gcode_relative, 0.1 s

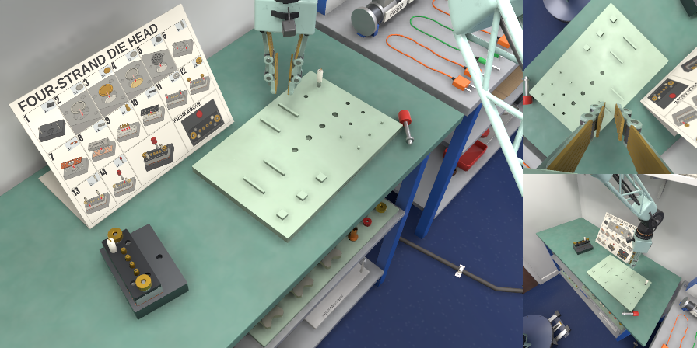R 919 -351 135, -1 1 -100, 79 61 0, 25. Camera 294 377 1041, 42 -44 -79, -72 -69 0

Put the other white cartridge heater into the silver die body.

G91 G1 X2.0 Y-24.3 Z-0.6
